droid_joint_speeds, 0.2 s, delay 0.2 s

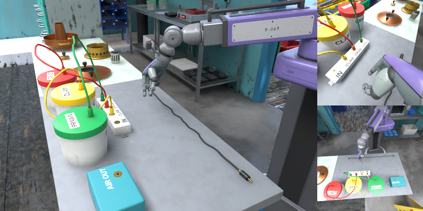R joints 41 83 48 1 -59 63, 541 -371 104, 42 37 -83, -3 -90 -42, 11, tips 15 26 122, 15 69 123, 6 36 87, -9 31 78, -19 32 70. Torso joints 697. Base. Camera 1045 359 521, -54 -70 -47, -80 61 0

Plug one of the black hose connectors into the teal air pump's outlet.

[-0.28, 0.02, -0.006, -0.12, -0.61, 0.76, 0.88, 0.000, 0.000, 0.000, 0.000, 0.000, 0.000, 0.000, 0.000, 0.000, 0.000, 0.000, 0.000, 0.000, 0.000, 0.000, 0.000, 0.000, 0.000, 0.00]
